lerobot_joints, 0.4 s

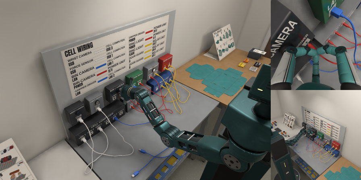R joints 93 53 74 -1 -53 160, 7 -710 172, -27 -55 -79, -22 83 -51, 1, tips 0 -5 134, 9 5 138, -9 5 138. Torso joints 535. Base. Camera 645 23 976, -56 -56 -61, -71 70 1
{"j1.pos": 92.9, "j2.pos": 52.6, "j3.pos": 74.2, "j4.pos": -1.2, "j5.pos": -52.6, "j6.pos": 160.3, "grip.pos": 0, "thumb_x.pos": 0.0, "thumb_y.pos": -5.3, "thumb_z.pos": 133.8, "index_x.pos": 8.9, "index_y.pos": 5.1, "index_z.pos": 137.7, "middle_x.pos": -8.9, "middle_y.pos": 5.2, "middle_z.pos": 137.5, "t1.pos": 535.2, "forward.pos": 0.0, "left.pos": 0.0, "turn_left.pos": 0.0}

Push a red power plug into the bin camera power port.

{"j1.pos": 92.9, "j2.pos": 54.1, "j3.pos": 69.9, "j4.pos": -1.3, "j5.pos": -49.6, "j6.pos": 160.4, "grip.pos": 0, "thumb_x.pos": 0.0, "thumb_y.pos": 1.9, "thumb_z.pos": 128.8, "index_x.pos": -7.6, "index_y.pos": -4.4, "index_z.pos": 123.7, "middle_x.pos": 7.1, "middle_y.pos": -4.3, "middle_z.pos": 123.6, "t1.pos": 535.2, "forward.pos": 0.0, "left.pos": 0.0, "turn_left.pos": 0.0}
